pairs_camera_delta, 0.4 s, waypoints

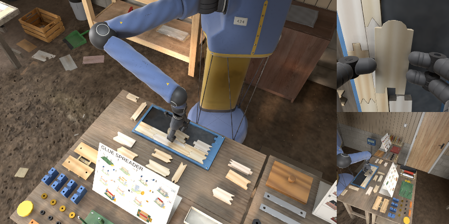R 53 123 1477, 0 58 81, 59 -66 47, 44, tips 0 -35 159, 15 31 160, -15 31 160. Base. Camera 1326, -1 -58 -81

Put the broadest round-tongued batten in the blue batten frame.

position x=+30 y=+3 z=+2 rotation rx=-0.3 ry=-3.2 rz=-4.9 grip=-15 thumb thumb_x=+0 thumb_y=+6 thumb_z=-2 index index_x=+0 index_y=-4 index_z=-2 middle middle_x=+0 middle_y=-4 middle_z=-2 | base forward=+0 left=+0 turn_left=+0.0
